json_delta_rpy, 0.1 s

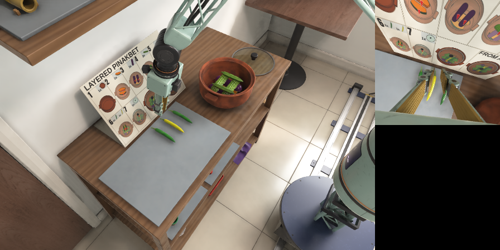R 864 294 863, 19 2 -98, 16 -99 1, 23. Camera 358 786 1703, 35 -47 -81, -81 -59 -1

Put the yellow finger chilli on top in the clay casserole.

{"arm": {"position": {"x": 0.7, "y": 0.6, "z": -1.3}}}
